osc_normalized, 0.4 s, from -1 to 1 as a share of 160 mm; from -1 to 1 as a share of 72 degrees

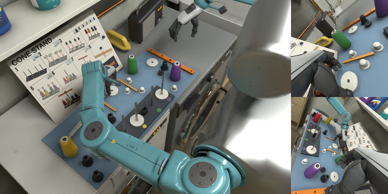R 447 -306 213, 0 0 -100, 57 82 0, 65, tips 15 7 125, 22 87 126, 4 87 125. L 609 -5 53, 0 0 -100, -50 86 0, 66, tips 15 -6 124, 21 -87 126, 4 -87 125. Base. Camera 64 435 859, 38 -47 -79, -78 -62 0

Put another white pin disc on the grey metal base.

[0.000, 0.000, 0.000, 0.000, 0.000, 0.000, -0.37, 0.000, 0.000, 0.000, 0.000, 0.000, 0.000, 0.000, 0.000, 0.000, -0.001, -0.004, -0.154, 0.000, 0.000, 0.000, -0.38, 0.000, 0.000, 0.000, 0.000, 0.000, 0.000, 0.000, 0.000, 0.000, 0.000, 0.000, 0.000]
